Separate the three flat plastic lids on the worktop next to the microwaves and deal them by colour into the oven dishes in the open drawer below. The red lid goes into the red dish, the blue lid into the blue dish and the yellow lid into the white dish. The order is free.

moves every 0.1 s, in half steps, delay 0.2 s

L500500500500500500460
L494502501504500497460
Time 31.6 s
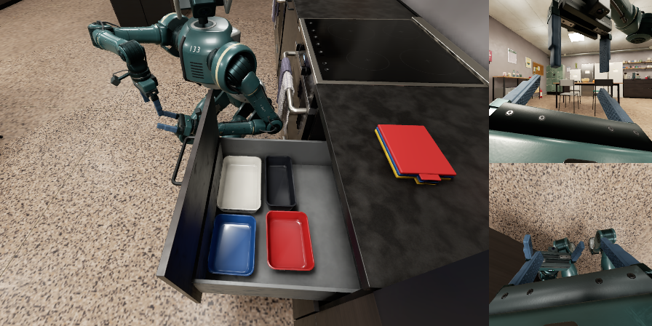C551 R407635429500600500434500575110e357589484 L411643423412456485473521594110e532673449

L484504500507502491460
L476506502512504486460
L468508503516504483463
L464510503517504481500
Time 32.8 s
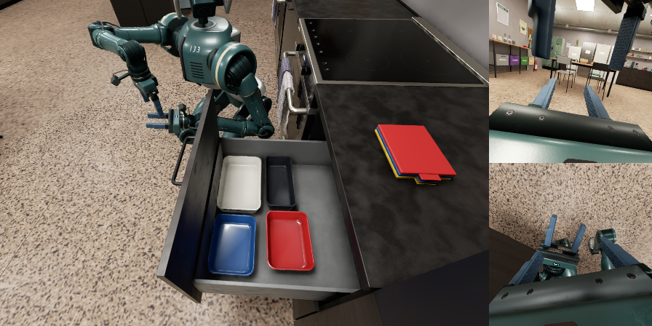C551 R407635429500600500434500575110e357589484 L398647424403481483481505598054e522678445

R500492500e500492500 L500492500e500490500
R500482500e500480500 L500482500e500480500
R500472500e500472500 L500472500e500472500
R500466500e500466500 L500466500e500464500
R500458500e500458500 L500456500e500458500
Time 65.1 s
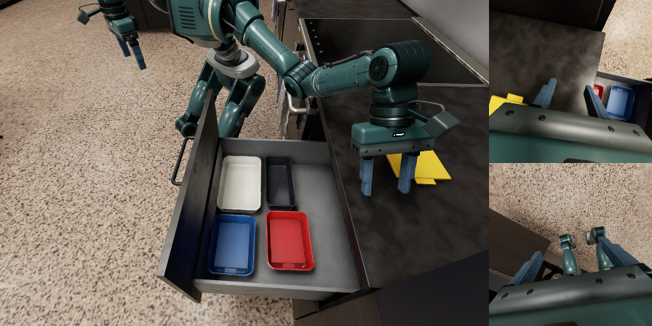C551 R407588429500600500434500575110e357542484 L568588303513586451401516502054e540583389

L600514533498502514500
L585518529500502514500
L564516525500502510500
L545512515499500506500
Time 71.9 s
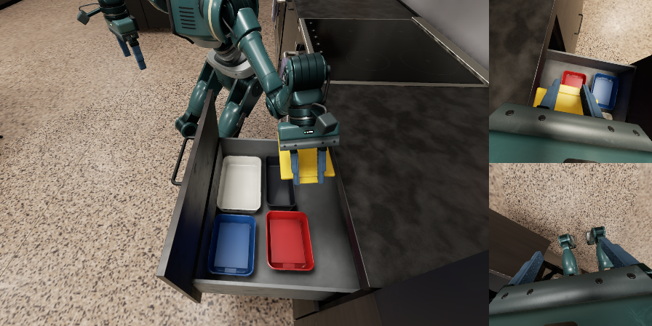C551 R407588429500600500434500575110e357542484 L529601315513586451402517504039e526608396

L440584542501502506500e477556560
L448588546501502508500e480554570
L453588550500502510500
L457592551500502510500
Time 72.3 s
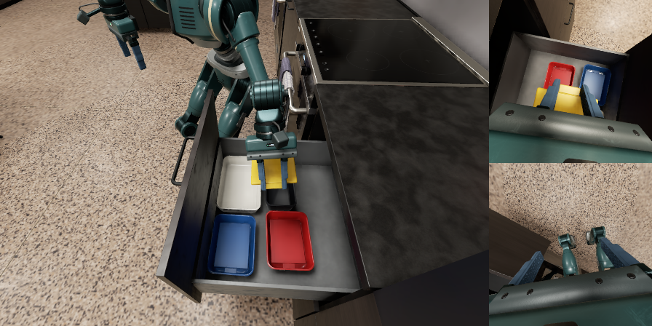C551 R407588429500600500434500575110e357542484 L515618323510586450401514504039e520621408

L461592550502502510500
L465594552502502510500
L469594551502502510500
L472596553501502508500
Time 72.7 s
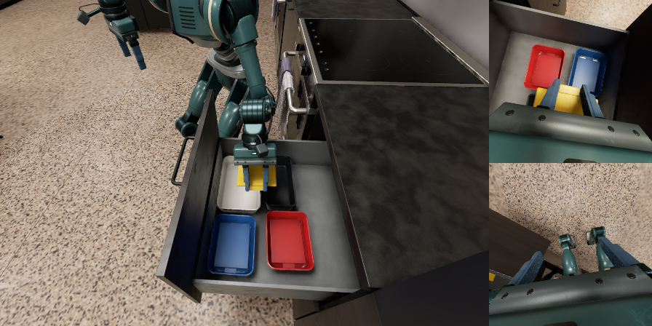C551 R407588429500600500434500575110e357542484 L506638334502587450400506505039e515631427

L473594551503502506500
L473596549503500504500
L474596544503500504500
L477584536
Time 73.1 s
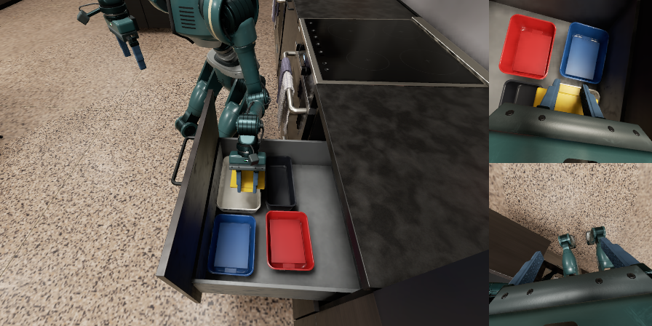C551 R407588429500600500434500575110e357542484 L500656344498587451400501507039e512634441

L482566527502500500500
L487544518
L492528511
L497514505
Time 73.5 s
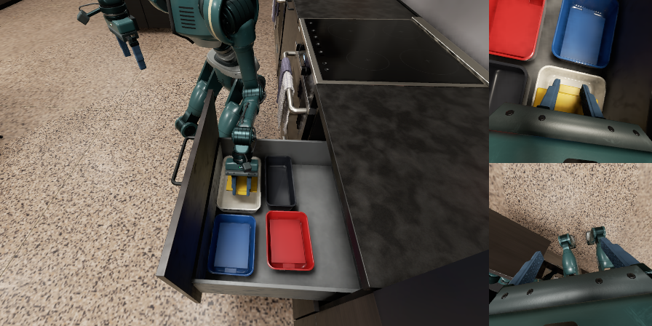C551 R407588429500600500434500575110e357542484 L495676352496588452400500506039e508635453

L498506502
hold
L498500500500498498500
hold
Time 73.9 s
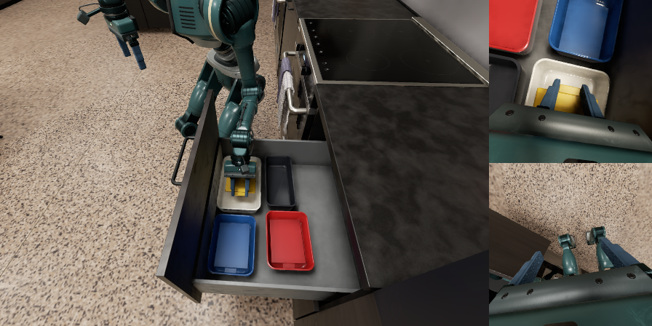C551 R407588429500600500434500575110e357542484 L494678353497588453400500506039e507635453

L500498500500500500500
hold
hold
L498512500
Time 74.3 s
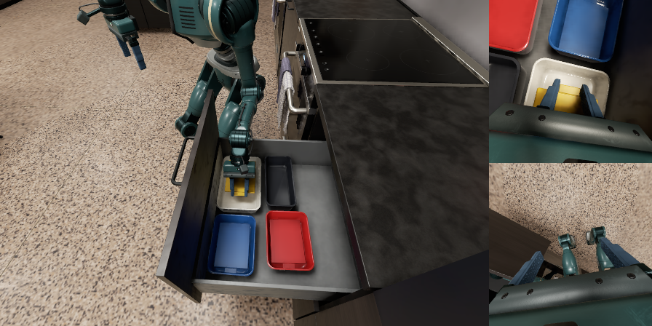C551 R407588429500600500434500575110e357542484 L494678353497588452400500506039e507635454

L496526503
L496536503
L498538502
L498538502
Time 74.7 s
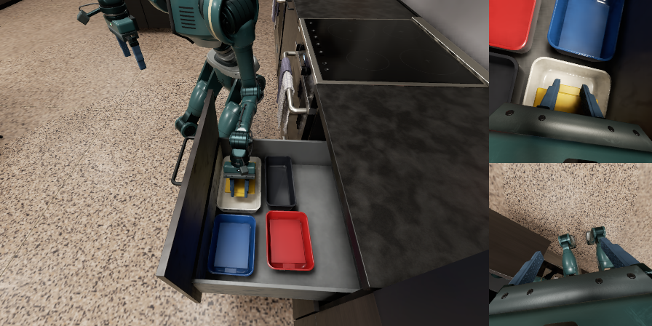C551 R407588429500600500434500575110e357542484 L494682354497588452400500506039e506635454

L500536500
L500528500
L500520500
L500512500
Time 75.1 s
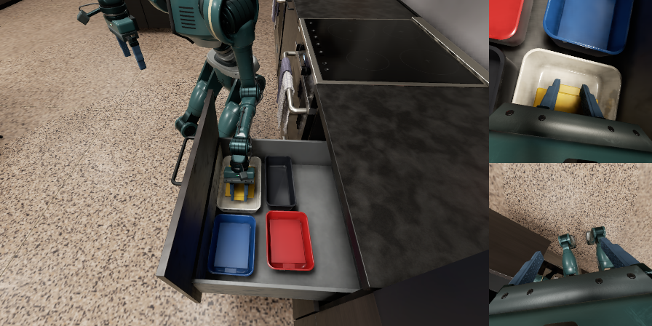C551 R407588429500600500434500575110e357542484 L493689354497588452400500506039e506635454

L500506500500500500515
hold
hold
hold
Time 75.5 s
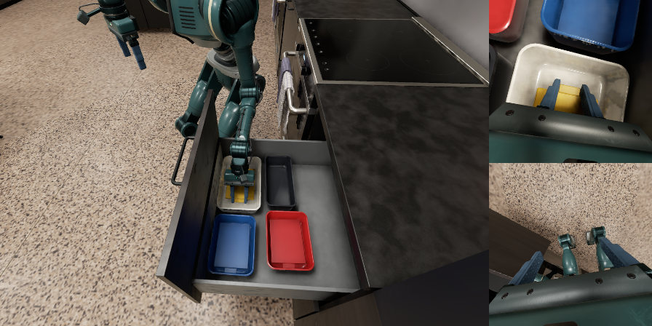C551 R407588429500600500434500575110e357542484 L494692354497588452400500506041e505635454

hold
hold
L500478500
L502452498
L507428495
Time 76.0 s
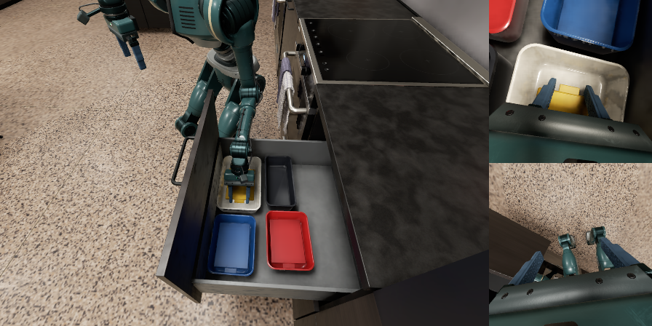C551 R407588429500600500434500575110e357542484 L493692354497588452400500506054e505635454

L510414488
L517404481
L520400475
L520410475
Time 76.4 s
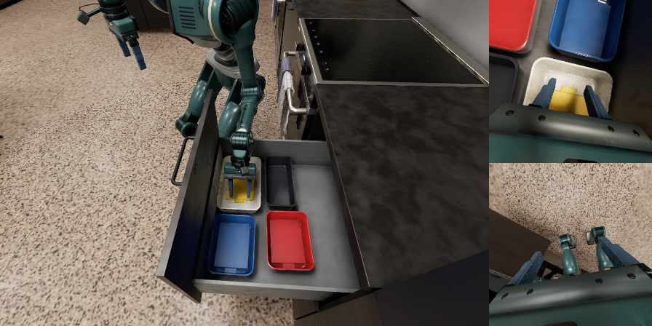C551 R407588429500600500434500575110e357542484 L495678352497588452400500506054e507635453

L517426479
L514444484
L508462489
L505482495
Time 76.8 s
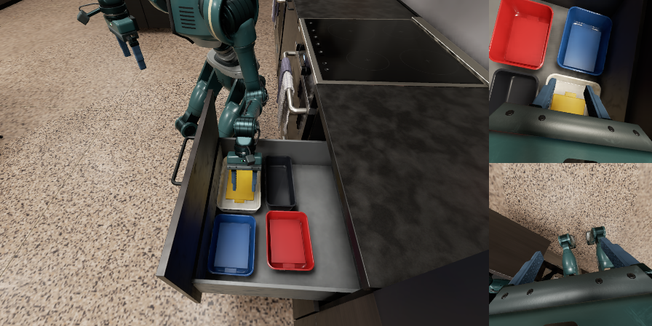C551 R407588429500600500434500575110e357542484 L499659348497588452400500506054e511634444

hold
L500500500
hold
hold
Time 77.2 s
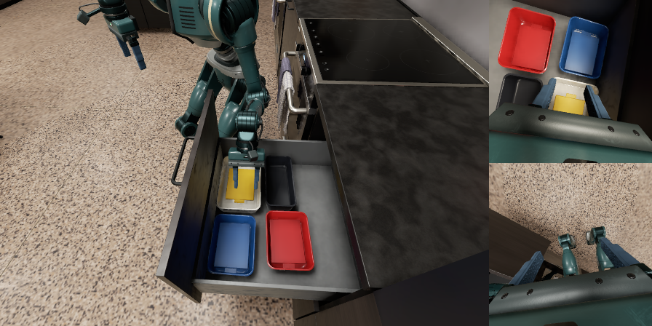C551 R407588429500600500434500575110e357542484 L500654346497588452400500506054e513634441

hold
hold
hold
hold
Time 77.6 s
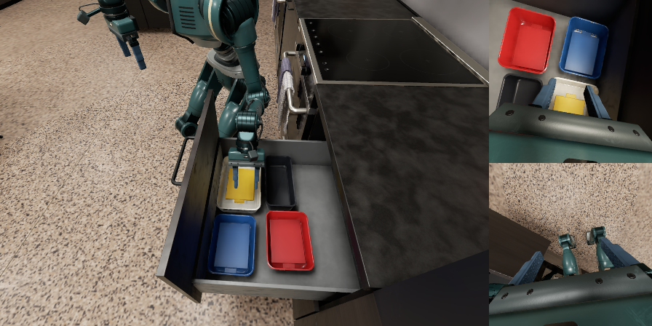C551 R407588429500600500434500575110e357542484 L500654346497588452400500506054e513634441

hold
hold
hold
hold
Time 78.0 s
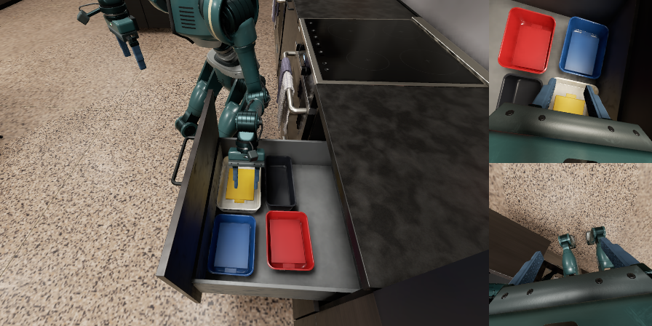C551 R407588429500600500434500575110e357542484 L500654346497588452400500506054e513634441

done
